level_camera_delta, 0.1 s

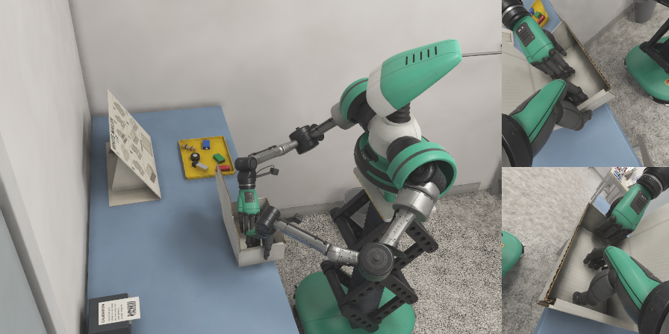R 46 1283 1297, -2 100 -1, 16 0 -99, 65, tips 14 7 124, 21 88 125, 4 85 125, -12 88 122, -27 88 109. L 87 1265 1136, 7 97 -25, 25 -26 -93, 4, tips 16 -39 122, 21 -58 123, 4 -59 122, -12 -59 120, -27 -61 109. Base. Camera 2150, 2 62 79, 100 -3 0

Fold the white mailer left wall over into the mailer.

R500511501500500499499t501501501i500499500m500501500r500500500l500501499 L500506498516500503496t504471484i499515494m500504499r500500500l500501500 B500500500
